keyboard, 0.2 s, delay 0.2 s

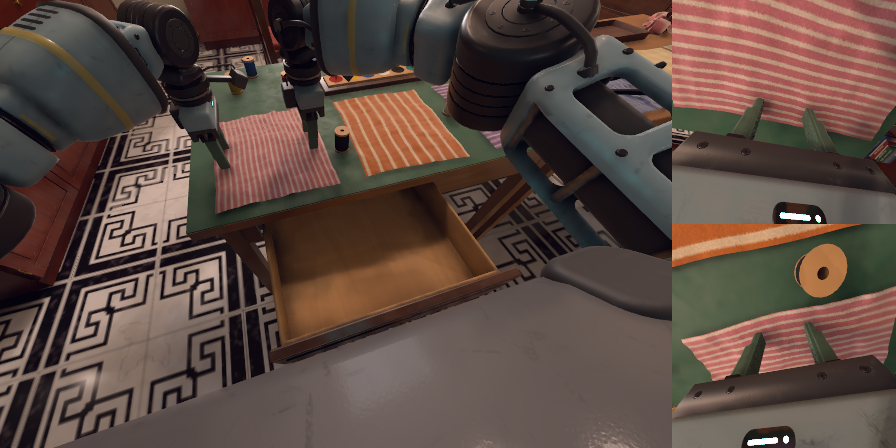R -61 329 462, -1 100 0, 29 0 -96, 56. L -249 330 398, 0 100 0, 30 0 -95, 55. Base. Camera 1132, 0 84 54, 100 0 0

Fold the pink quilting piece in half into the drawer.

R> f1 L> f1
